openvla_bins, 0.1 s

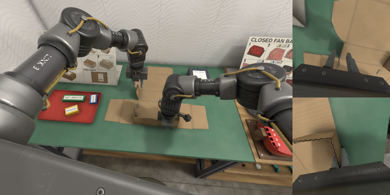R 97 142 730, 0 58 82, -9 81 -58, 3. L -48 -71 817, 0 59 81, 100 8 -5, 33. Base. Head 14 54. Camera 693, 0 -59 -81

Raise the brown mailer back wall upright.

128 128 128 128 128 128 11 129 134 137 128 128 127 69 128 128 128 128 128
